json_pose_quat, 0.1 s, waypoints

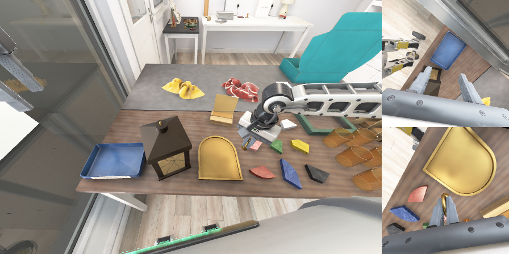R 322 -271 933, 0 0 -100, 80 60 0, 7. L 392 266 1182, 0 0 -100, 98 20 0, 60. Base. Head -11 50. Camera 115 -15 1339, 62 -13 -77, -20 -98 0
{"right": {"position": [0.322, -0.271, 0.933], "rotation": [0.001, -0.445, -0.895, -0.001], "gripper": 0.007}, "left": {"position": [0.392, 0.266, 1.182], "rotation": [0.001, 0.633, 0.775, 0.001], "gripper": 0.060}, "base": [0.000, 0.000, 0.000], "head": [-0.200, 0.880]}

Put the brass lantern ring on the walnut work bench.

{"right": {"position": [0.318, -0.291, 0.909], "rotation": [0.000, -0.455, -0.891, 0.000], "gripper": 0.000}, "left": {"position": [0.392, 0.267, 1.182]}, "base": [0.000, 0.000, 0.001]}
